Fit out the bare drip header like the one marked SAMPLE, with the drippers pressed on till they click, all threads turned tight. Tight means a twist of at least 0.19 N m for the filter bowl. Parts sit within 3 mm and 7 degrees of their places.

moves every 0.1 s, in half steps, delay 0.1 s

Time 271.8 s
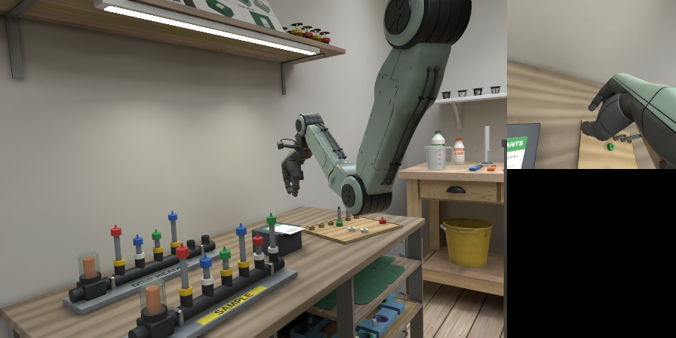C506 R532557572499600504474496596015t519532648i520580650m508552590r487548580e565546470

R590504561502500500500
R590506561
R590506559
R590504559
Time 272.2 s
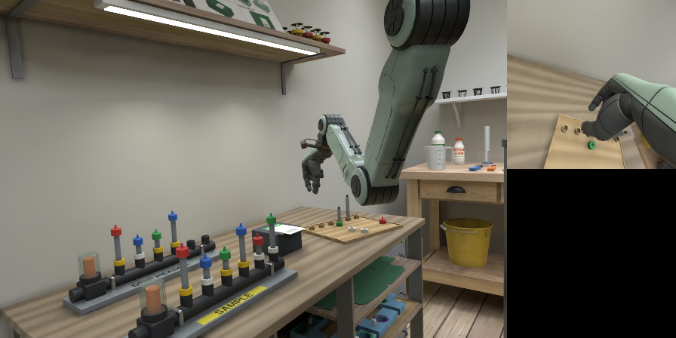C506 R552558585499600504474496596015t519532648i520580650m508552590r487548580e573542478

R590504559
R590504559
R588506559
R588508559
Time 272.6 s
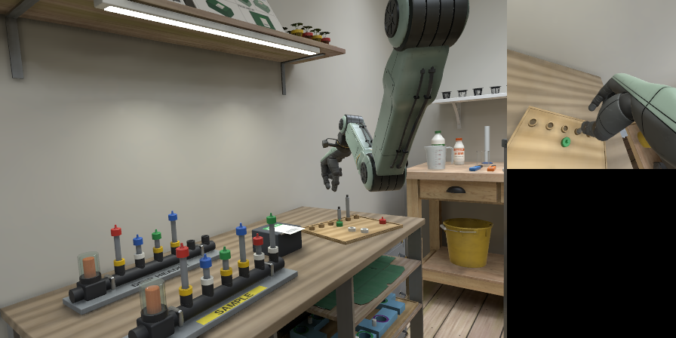C506 R573560599498600504474496596015t519532648i520580650m508552590r487548580e582535487

R577514551
R556522539
R532522522
R511510507
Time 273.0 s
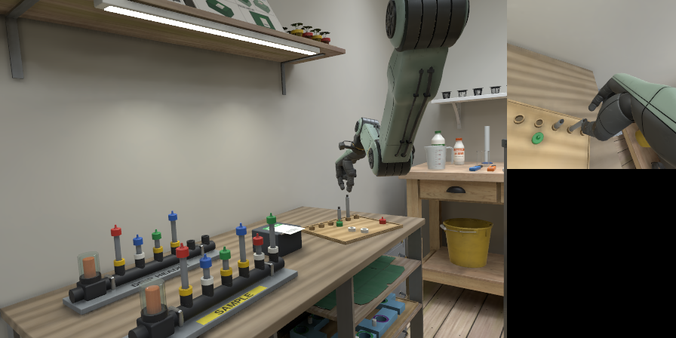C506 R588563609498600504474496596015t519532648i520580650m508552590r487548580e590527496

hold
hold
R498500500
R500512500
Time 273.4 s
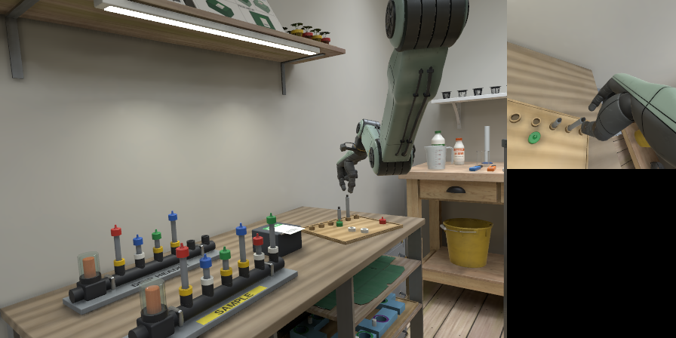C506 R589564610499600504474495596015t519532648i520580650m508552590r487548580e590526496

R498534500t500504499i500496499m500500499r500500499
R498548500t500501500i500499500m500501500r499500500
R498548500t500501500i500498500r499500500
R500540500t501505499i501495499m500500498r500500499
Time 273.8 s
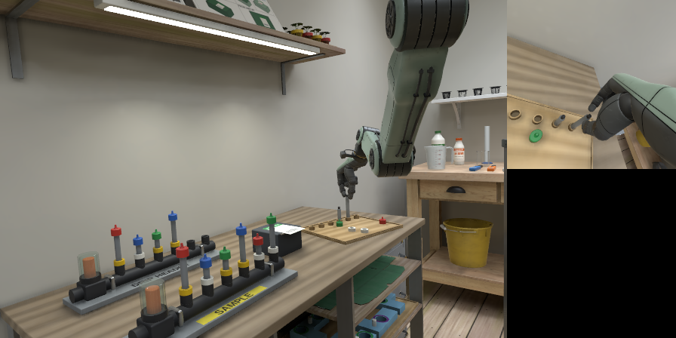C506 R588572610499600504474496596013t519534648i520579650m508553589r486548579e590527495

R500532500t501511498i502489497m500499496r501500496
R500520498t500498500i500501500m500500501r501500501
Rt500499500i500500501m500500501r500500501
Rt499494502i498506502m500500502r500500503
